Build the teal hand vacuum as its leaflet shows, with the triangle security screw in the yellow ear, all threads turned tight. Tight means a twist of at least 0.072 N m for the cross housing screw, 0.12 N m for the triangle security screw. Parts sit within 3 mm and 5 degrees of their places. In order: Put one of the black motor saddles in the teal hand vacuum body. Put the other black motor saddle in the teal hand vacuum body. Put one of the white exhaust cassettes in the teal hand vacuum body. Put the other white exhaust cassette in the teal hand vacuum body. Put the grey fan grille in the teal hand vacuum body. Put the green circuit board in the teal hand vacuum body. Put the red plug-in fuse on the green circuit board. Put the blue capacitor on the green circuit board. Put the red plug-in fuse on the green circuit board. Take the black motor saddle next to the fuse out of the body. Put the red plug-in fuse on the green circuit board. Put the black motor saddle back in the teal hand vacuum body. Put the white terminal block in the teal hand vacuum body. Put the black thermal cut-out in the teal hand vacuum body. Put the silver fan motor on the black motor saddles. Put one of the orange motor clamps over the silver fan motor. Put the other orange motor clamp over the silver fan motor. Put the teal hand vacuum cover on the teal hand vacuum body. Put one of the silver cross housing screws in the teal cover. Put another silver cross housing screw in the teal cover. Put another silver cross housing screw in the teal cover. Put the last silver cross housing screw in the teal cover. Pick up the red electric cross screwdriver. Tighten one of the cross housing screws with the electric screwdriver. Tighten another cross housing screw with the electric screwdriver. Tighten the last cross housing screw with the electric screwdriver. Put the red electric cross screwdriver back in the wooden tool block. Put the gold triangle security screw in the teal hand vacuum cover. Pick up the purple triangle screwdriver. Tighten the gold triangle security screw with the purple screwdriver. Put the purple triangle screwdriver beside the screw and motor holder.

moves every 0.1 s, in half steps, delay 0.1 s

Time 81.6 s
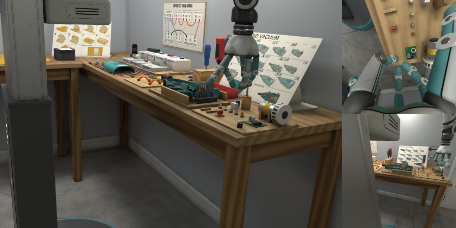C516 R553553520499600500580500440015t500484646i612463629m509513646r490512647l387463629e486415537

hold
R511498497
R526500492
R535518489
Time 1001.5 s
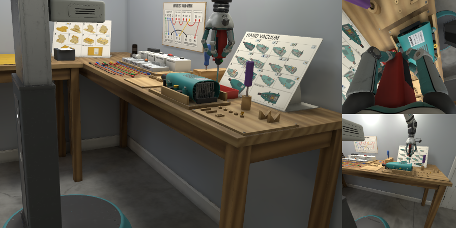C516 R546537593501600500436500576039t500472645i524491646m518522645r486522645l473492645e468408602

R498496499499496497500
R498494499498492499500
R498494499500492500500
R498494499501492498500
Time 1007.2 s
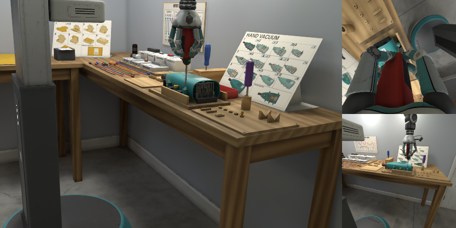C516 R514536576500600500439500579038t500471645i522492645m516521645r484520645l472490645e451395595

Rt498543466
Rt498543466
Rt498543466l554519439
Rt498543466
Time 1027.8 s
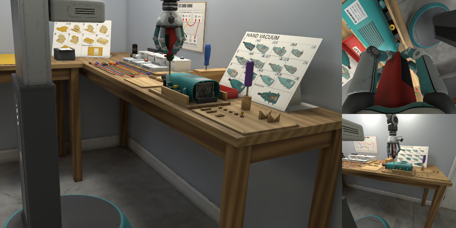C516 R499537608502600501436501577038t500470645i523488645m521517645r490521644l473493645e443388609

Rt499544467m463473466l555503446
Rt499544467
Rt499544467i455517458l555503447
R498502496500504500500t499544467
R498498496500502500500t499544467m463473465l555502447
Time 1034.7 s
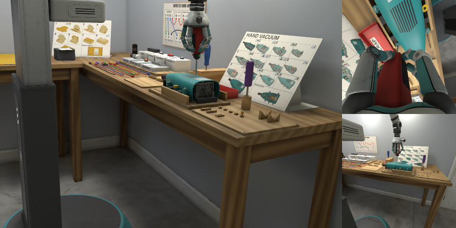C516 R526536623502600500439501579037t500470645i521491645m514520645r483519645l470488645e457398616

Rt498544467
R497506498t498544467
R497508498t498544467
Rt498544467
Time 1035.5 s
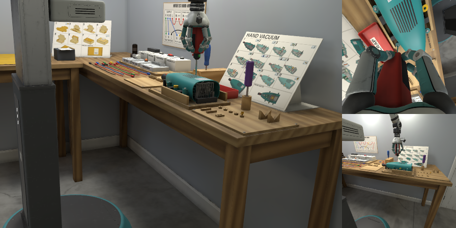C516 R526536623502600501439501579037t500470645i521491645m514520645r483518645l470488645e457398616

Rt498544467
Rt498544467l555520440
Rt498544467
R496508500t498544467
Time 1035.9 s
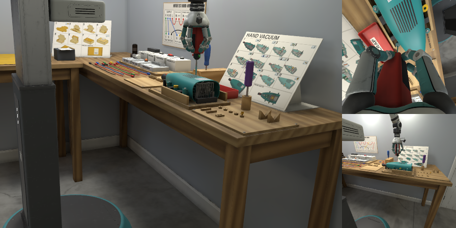C516 R526536623502600501439501579037t500470645i521491645m515520645r483519645l470489645e457398616

Rt498544467
Rt498544467
Rt498544467
Rt498544467
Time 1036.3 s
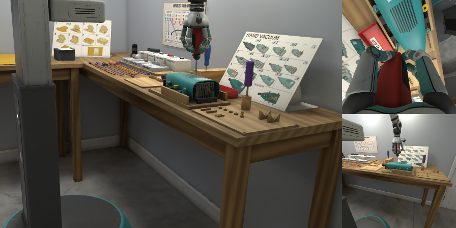C516 R526537623502600500439501579037t500470645i521491645m515520645r483518645l470489645e457398616

R497508498t498544467
Rt498544467
Rt498544467
Rt498544467
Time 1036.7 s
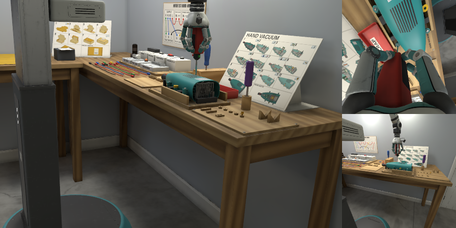C516 R526537623502600500438501579037t500470645i521491645m515520645r483519645l470489645e457398616

Rt500544468i454517449m471461451r531462452l554520449
R498508499
hold
R496508500
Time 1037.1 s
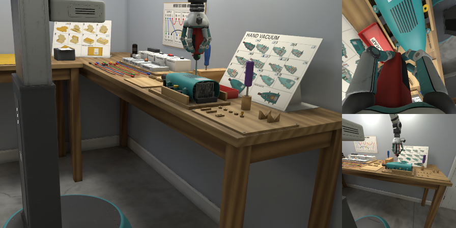C516 R526537623502600500438501579037t500470645i521493645m514520645r484519645l470489645e458398616

hold
hold
hold
Rr527459452l554515449
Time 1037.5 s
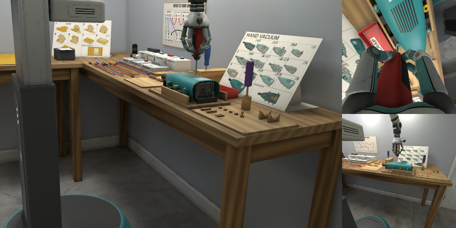C516 R526537623502600500437501578037t500471645i521491645m517519645r487521645l471492645e458398616

Rm467463451r525458452l554512449
Ri454520449m464464451r522457452l554508450
hold
Rm463464451r521456453l555508450
hold
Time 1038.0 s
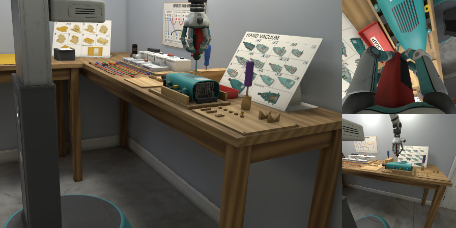C516 R526537623502600501437501577037t500471645i521490645m520518645r490522644l471494645e458398616

R494510499i454521449m463465450l555507449
hold
R495508497
Rt501543468i455521449m463465451r520456452
hold
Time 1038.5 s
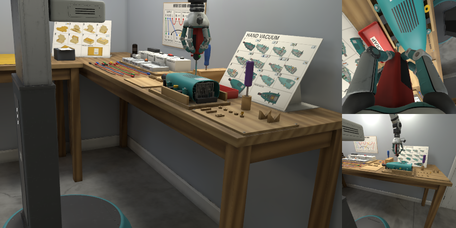C516 R526537623502600501436501577037t500471645i521490645m519518645r489522644l471493645e457398616

Rt501543468i455522449r520455452l556506448
hold
hold
R497504498499504502500t501543468m463466451r520455452
R497500498499502502500
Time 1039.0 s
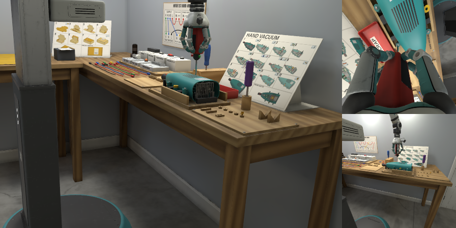C516 R526537623502600501436501577037t500471645i521491645m518518645r488521644l471492646e457398616

R497498498502500501500
R497496498502496501500
R497494498500494500500
R497494498500492500500
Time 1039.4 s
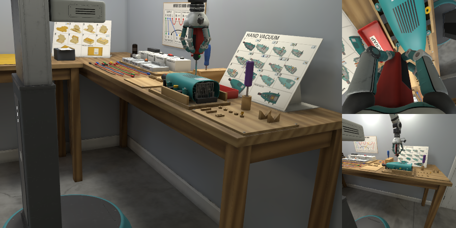C516 R526537623502600500432501573037t500470645i521492645m516520645r486520645l471490646e457398616

R497494498500492500500
R497494498502492501500t501543468i456520451m466464452r522456452l556511447
R498494499502492501500
R499494497500490500500t501544468i457515454l556515447
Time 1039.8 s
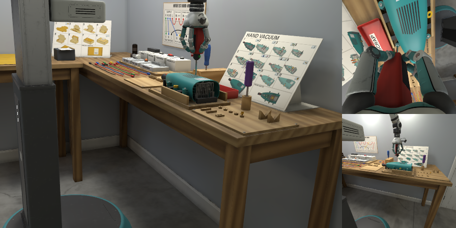C516 R525537623502600501425501566037t500470645i519499643m512521645r483518645l470487646e457398616

R498494499500490500500t501544468i458510457m470463453r526458452l556516447
R498494499502492501500t501543468i459508459m471463454l556518447
R500494500502492501500
R500494500500490500500t501544468i460505460m474462455r530460452l556521446
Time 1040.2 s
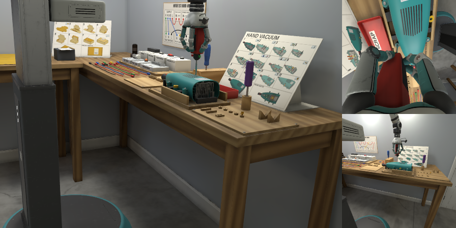C516 R526537622501600500419501558037t500470645i517502642m509522644r479516645l469485646e457398615

R498494499500488500500
R498494499502488501500t501543468i460503461r532461452l555524446
R498494499503488499500t501543468i460501462m476461456r532462452
R498496499503490499500
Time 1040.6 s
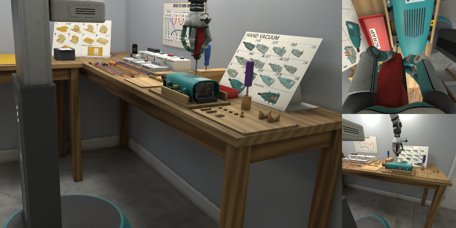C516 R526536622501600500414501551038t500470645i516503642m507522644r478516645l469485646e457397615

R497494498i459500462m477461457r533462452l555525446
R497490498500498500500i459499462
R497488501i459498462m477461457l555526445
R497490501
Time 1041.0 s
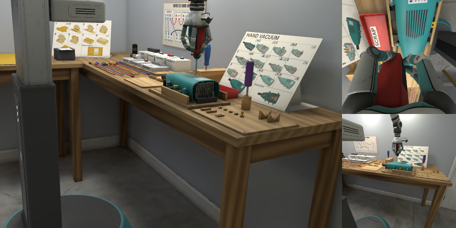C516 R526535622501600501412501547037t500470645i517502642m508522644r479516645l469485646e456397615

Ri458496462m477461457r533463452l554526445
hold
Ri458495462m478461457r534463452l554527444
Ri458494462m478461458
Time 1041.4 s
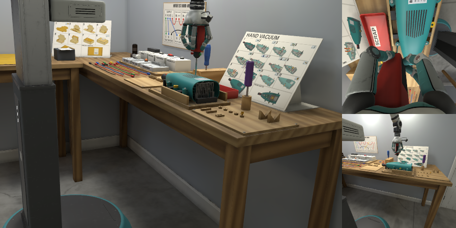C516 R526535622501600501412501547037t500470645i517502642m509522644r479517645l468486646e456397615

R500494500
R505484510i457493462l555526442
R512472526500502500500t500544467m476462458l555525439
R522470544500504500500
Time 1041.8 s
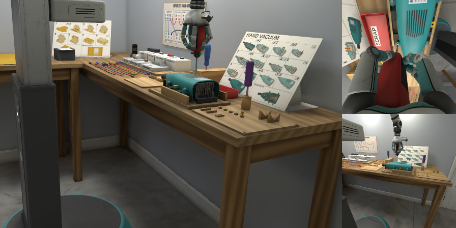C516 R527533624501600501412501547037t500470645i518500643m511520645r482518645l468488646e455396616

R530474561500504500500
R538480575501506498500
R542484585501508498500
R544486588503508499500
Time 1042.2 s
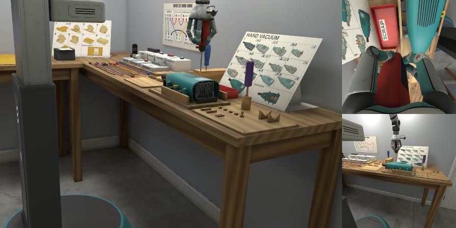C516 R534528638501600501414501551037t500470645i518500643m512520645r482518645l469489646e458400623

R545488591502508501500
R543490590500510500500
R543494590501510498500
R543496590501508498500r532462451l555524438
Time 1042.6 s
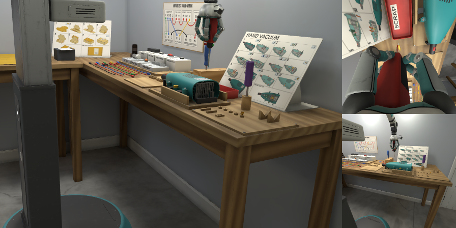C516 R544527658501600500418500557037t500470645i518500643m512520645r482519645l469489646e464408632

R543498590501508498500
R540500591503508499500
R537502589503508499500t500545465i455495461
R534504582501508498500
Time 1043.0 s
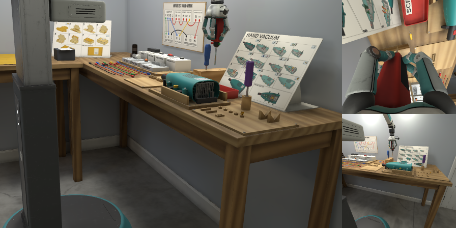C516 R554527679501600501421500562037t500470645i519499643m514520645r484519645l469491646e471420642

R529504572501506498500
R522506560501504498500
R515508552501504498500
R507510537
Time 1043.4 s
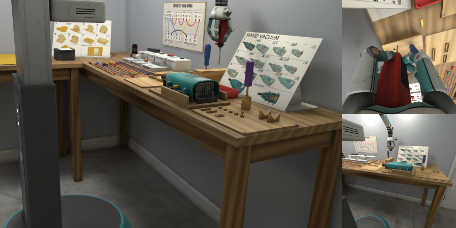C516 R560530694501600501424501565037t500470645i519499643m514520645r484520645l469491646e474433649

R500510526
R498504511m472464458l555522438
hold
R499496497503500499500
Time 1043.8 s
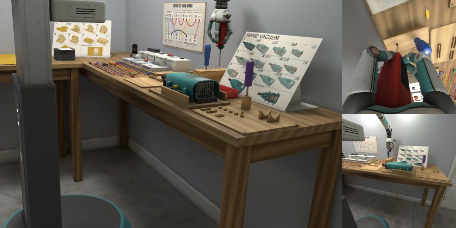C516 R561532700502600501425501566037t500470645i519499643m514520645r484520645l469491646e475437651

R499496497
Ri455495462m472464459r529460450
hold
hold
R499494494
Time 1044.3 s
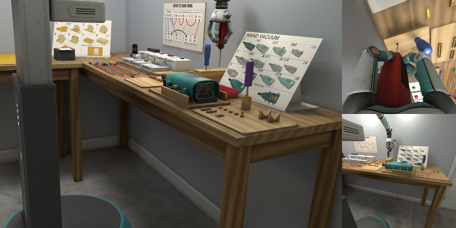C516 R561532700502600502425500566037t500470645i519499643m514520645r484519645l469490646e475436651

hold
hold
R498496496
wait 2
R500502496498516499500i456495463l555522437
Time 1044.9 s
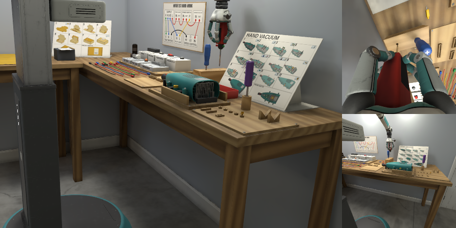C516 R561532699502600502425500566037t500470645i519499643m514520645r484519645l469490646e475436651

R504510498498530499500
R501512498500522500500
R499510497500508500500
R498512496
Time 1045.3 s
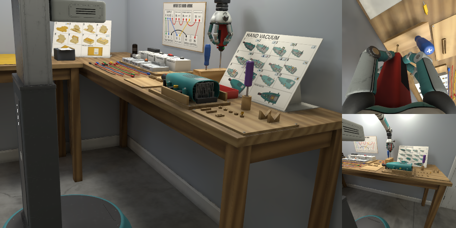C516 R561535699502600500435501576037t500470645i519499643m514520645r484519645l469490646e475439651

R498518496t499544466m472465460r529460449l555522436
R499526497
R499536497t499545465
R499550494t500543468i456509453m472460452r530461452l555517449
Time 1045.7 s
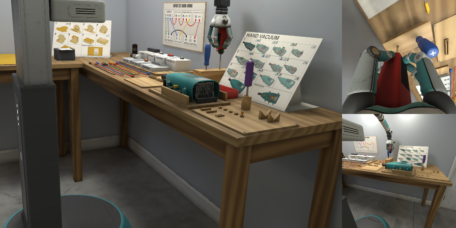C516 R561538700502600501435501576037t500471645i519499643m514520645r484520645l469491645e476441652

R499572494
R500546496
R498520496i456508454l555520448
R496506495
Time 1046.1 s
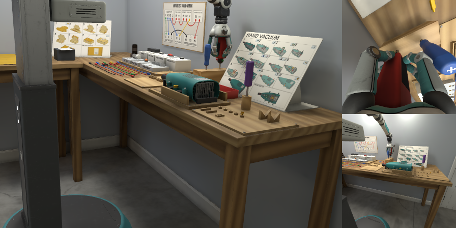C516 R562550700502600501435501576037t500471645i519500643m513520645r484519645l469489646e478448653

R497504493
hold
hold
hold
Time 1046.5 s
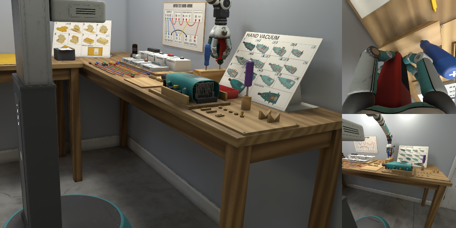C516 R561551700502600501435501576037t500471645i519500643m513520645r484519645l469489646e478448653

R498500496t500535479i463506468m477466467r526467467l546517465
Rt500513495i485502492m491486492r511487492l519507492
Rt500499500i500500501m500499500r500499500l500500501
Ri501500500m499500500r499500500l499500500
R498496496t500499499m500500499
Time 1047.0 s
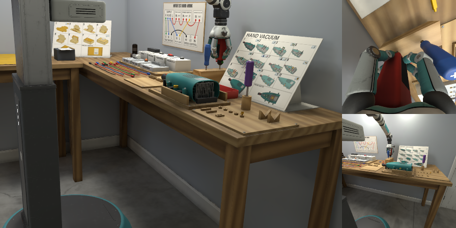C516 R561551700502600501435501576041t500468646i521500644m515522646r482521646l467489647e478448653

Rt500500499i500500499m500500499r501500499
Rt500498499i502499499m501501499r500501499l499500499
Rt500493500i509495501m506507500r496508500l495498499
Rt500488501i519490502m511513501r492513501l490497500
Rt500491501i517489502m509511501r493512501
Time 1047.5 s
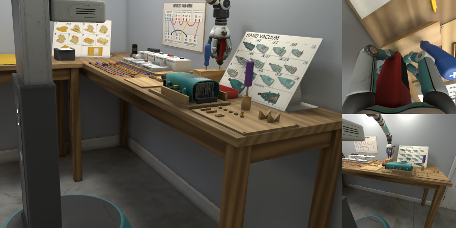C516 R561551699502600500435501576050t500464645i525497644m517525645r480525645l464488646e478448653

Ri511492502m505506501r496507501l495499501
R499498497t500500501l500501500
R499494497i502498501l502501500
R499480497
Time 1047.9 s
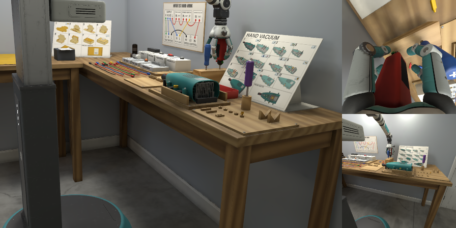C516 R561551699502600500435501576069t500457646i539488646m524534646r475534646l458486647e478448653

R498460496
R498442496
R498428496
R499414497
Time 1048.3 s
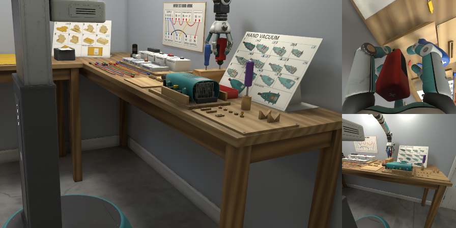C516 R561542699502600500435501576068t500458647i540487647m524534646r475534647l459487647e476441652

R498402496
R496394495
R491396485
R475420456499502502500m501500500
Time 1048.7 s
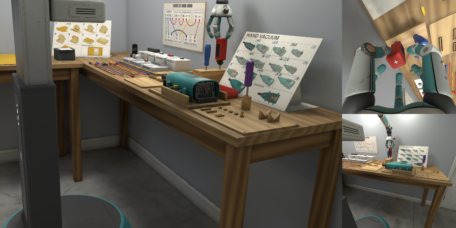C516 R561520699503600501435501576068t500458647i540487647m524534646r475534647l459487647e472430649

R456450426
R448476409501504503500
R446492408501504503500
R451504416499504502500
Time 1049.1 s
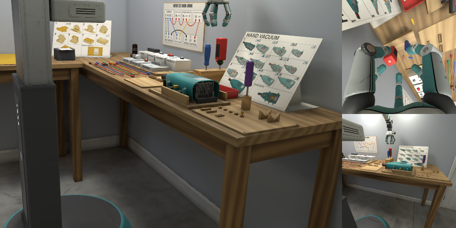C516 R552511683501600501437500578069t500458647i540487647m525534646r475534647l459487647e464410640

R456512426499504502500
R463518437
R470522449499502502500
R477526465
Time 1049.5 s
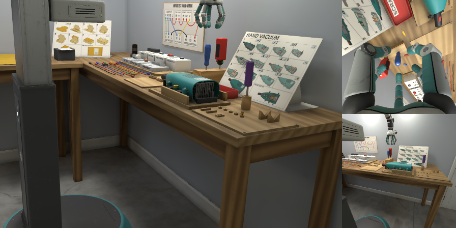C516 R543514669501600500439500579069t500458647i540487647m525534646r475534647l459487647e459403633

R486528477
R493518489
hold
hold
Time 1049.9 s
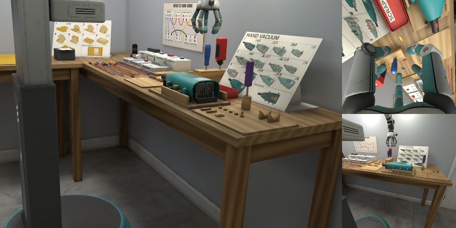C516 R541519665500600500439500579069t500458647i540487647m525534646r475534647l459487647e459403633

hold
R499498497
Rt500498501i503499501m501502501r499501501l498499501
Rt500488503i519494503m507510503r493510503l481494503
Rt500472504i544485499m517524504r483523504l456486499
Rt500464501i559481489m522531501r476533500l441481489
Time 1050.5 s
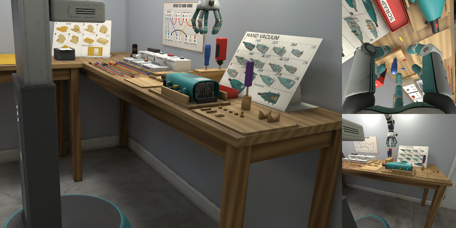C516 R541519665500600500439500579081t500451649i549484649m528538648r472539649l451484649e459403633

Rt500467497i551483484m522530497r479530497l451484485
Rt500477496i535489482
Rt500488497i516495489r494509497l486495491
Ri509497493l491497493
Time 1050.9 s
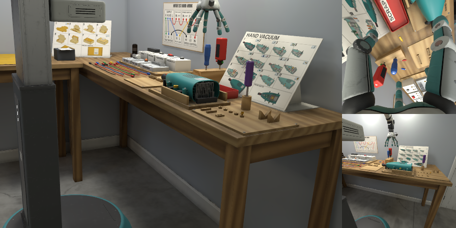C516 R541519665500600500439500579158t500413648i607465634m552571648r449571647l396466636e459403633

Rl492497493
R500490500t500508500m498498500r501498500
R501472503t500512500m496495500r504495500l497499497
R501472517500502500500t500512500m494493500r506492500l499500499
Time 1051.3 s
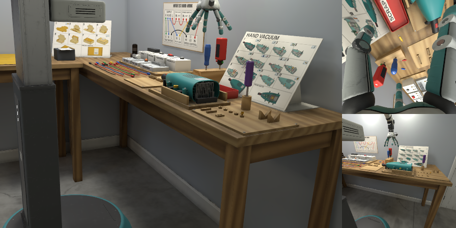C516 R541518665500600500439500579158t500414647i612464630m552571647r448571647l388463629e459402633

R505502538500506500500t500509499m494492499r506491499
R509530550500506500500t500506499m494491499r506491499
R510540548500506500500t500504500m494491500r506491500
R507538535t500504500m494491500r506491500
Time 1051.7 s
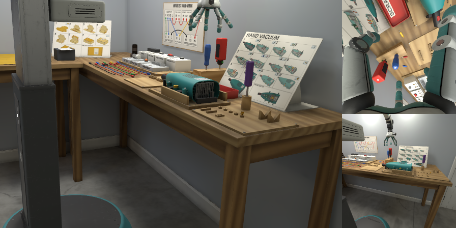C516 R543520674500600500442500581133t500427646i612464630m544561646r456560646l387463629e462408638

R502532520502502501500t500505500m493491500r507491500
R500522507502502501500t500506500m493491500r507491500
R500510500t500507500m493490500r507491500
Rt500508500m493490500r507490500
